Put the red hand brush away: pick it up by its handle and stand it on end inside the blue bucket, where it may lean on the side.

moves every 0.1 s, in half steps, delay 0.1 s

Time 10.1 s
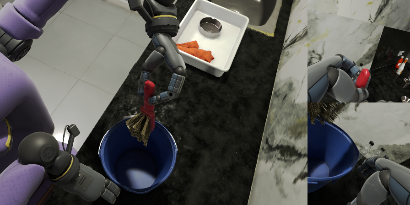C560 R481654277499600500588501453083t517489604i526592607m507592607e423613220 L507590305455563437419500558014t517478606i526449606m507449606e465584406

L484504468e510502488
Le506500492
hold
L496496500
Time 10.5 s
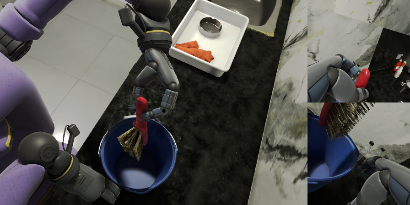C560 R481654277499600500588501453083t517489604i526592607m507592607e423613220 L505591299454560434418500557014t517478606i526449606m507449606e467584404

hold
L498500498
L496516500
L496536500
L496564500
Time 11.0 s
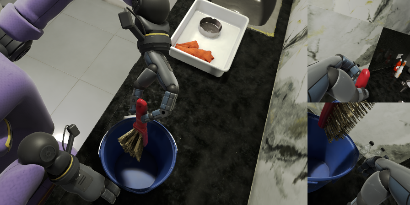C560 R481654277499600500588501453083t517489604i526592607m507592607e423613220 L505594299454560434418500557014t517478606i526449606m507449606e468585404

L496588500
L496598500
L496600500
L494596500
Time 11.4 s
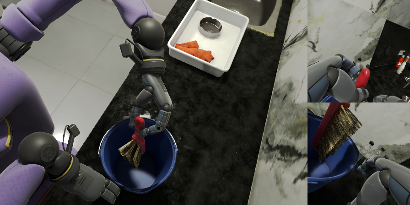C560 R481654277499600500588501453083t517489604i526592607m507592607e423613220 L505613299454560434418500557014t517478606i526449606m507449606e469592407

L494596500
L494594500t504468486
L496592500
L496576500
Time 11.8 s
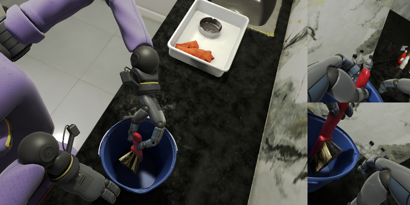C560 R481654277499600500588501453083t517489604i526592607m507592607e423613220 L505635299454560434418500557014t517478606i526449606m507448606e472599408

L496556500
L496536500
L496520498
L496508498
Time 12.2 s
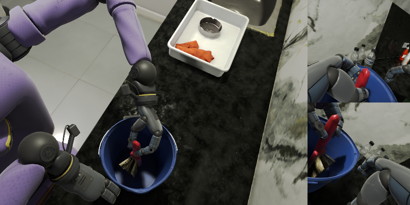C560 R481654277499600500588501453083t517489604i526592607m507592607e423613220 L505646299454559434418500557014t517478605i526448607m507448607e474605407

hold
hold
hold
L496498500
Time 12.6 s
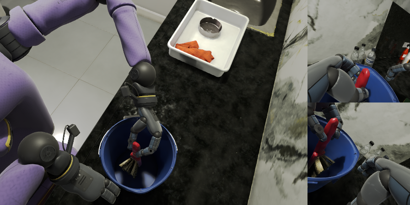C560 R481654277499600500588501453083t517489604i526592607m507592607e423613220 L505647299454559434418500557014t517478605i526448607m507448607e475606407

L496502500
L496504500
L496504500
L496506500
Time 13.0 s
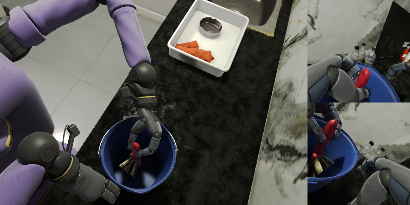C560 R481654277499600500588501453083t517489604i526592607m507592607e423613220 L505648299454560434418500557014t517478605i526448607m507448607e475606407

L496506498
L498504498
L496504500
L496496500
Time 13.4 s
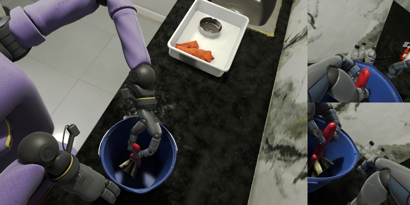C560 R481654277499600500588501453083t517489604i526592607m507592607e423613220 L505650299454559434418500557014t517478605i526448607m507448607e475607407

hold
hold
hold
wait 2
Lt502478493i500515493m500509496
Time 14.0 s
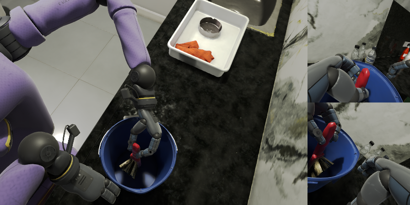C560 R481654277499600500588501453083t517489604i526592607m507592607e423613220 L505650299454559434418500557014t517478605i526448607m507448607e475607407

L498496502t500495499i500504499m500502499
Lt500501500i500498500m500498500
Lt500503500i500496500m500496500
L498498502t500505500i500492500m500492500
L500496504t500517499i500480499m500480499
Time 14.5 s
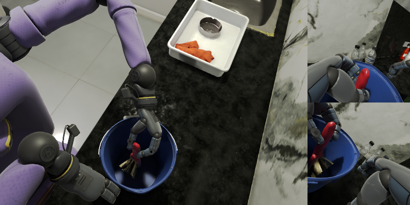C560 R481654277499600500588501453083t517489604i526592607m507592607e423613220 L505650299454559434418500557020t517481606i526445607m507445607e475607407

L504486510t500526499i500471499m500474500
L510474518t500525499i500470500m500475501
L518454532m500481500
L527434544t500507498m500489499
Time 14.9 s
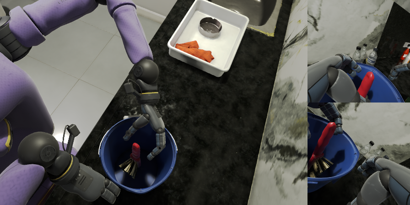C560 R481654277499600500588501453083t517489604i526592607m507592607e423613220 L507647302454560434418500557076t517507605i526416607m507416607e474608409

L531416548i500495499m500495499
L529412544
L522416536t500501500
L518426530
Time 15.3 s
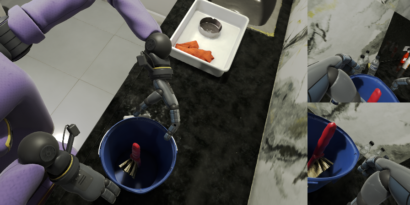C560 R481654277499600500588501453083t517489604i526592607m507592607e423613220 L514630312454560434418500557083t517511604i526408607m507408607e470607414

L510444520
L504466510
L500484504
hold
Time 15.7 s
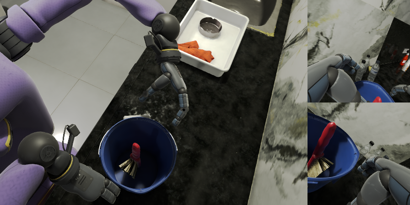C560 R481654277499600500588501453083t517489604i526592607m507592607e423613220 L517620316454560434418500557083t517511604i526408606m507408606e469604415

hold
hold
hold
hold
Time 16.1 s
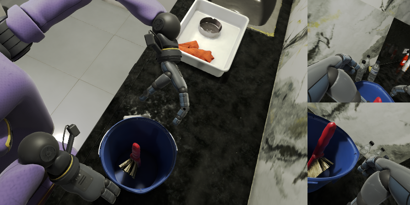C560 R481654277499600500588501453083t517489604i526592607m507592607e423613220 L517620316454560434418500557083t517511604i526408606m507408606e469604415

hold
hold
hold
hold
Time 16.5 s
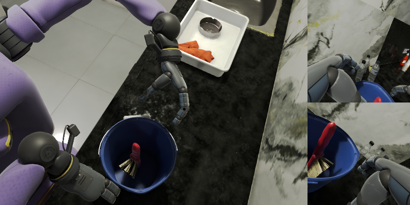C560 R481654277499600500588501453083t517489604i526592607m507592607e423613220 L517620316454560434418500557083t517511604i526408606m507408606e469604415

done
